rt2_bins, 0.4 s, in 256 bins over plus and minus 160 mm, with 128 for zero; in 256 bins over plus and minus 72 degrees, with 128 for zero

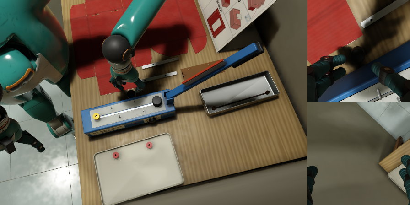R 391 -91 284, 20 -43 -88, -27 84 -48, 126, tips 0 -75 146, 12 74 147, -12 74 147. L 302 271 81, 1 0 -100, 83 56 1, 39, tips 0 29 145, 12 -27 146, -12 -28 146. Base. Camera 643 172 829, -30 17 -94, 58 81 -5

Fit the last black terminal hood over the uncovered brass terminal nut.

0 128 128 128 128 128 128 0 128 128 128 128 128 128 128 128 128 128 128 104 128 128 149 175 128 128 128 128 128 128 128 128 128 128 128 128
